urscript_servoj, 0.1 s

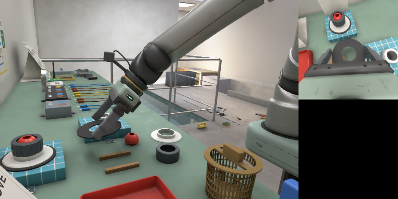R joints 142 -47 112 118 110 39 91, 615 -127 85, 66 -12 -75, -18 -98 0, 108. Torso joints 442. Camera 711 369 283, -41 -87 -26, -91 42 3
servoj([2.4756, -0.8276, 1.9622, 2.0656, 1.9174, 0.6873, 1.5931])
rq_move(4)
set_torso([0.442])

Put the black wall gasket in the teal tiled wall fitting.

servoj([2.5530, -0.8409, 1.9372, 2.0892, 1.9890, 0.7447, 1.5017])
rq_move(17)
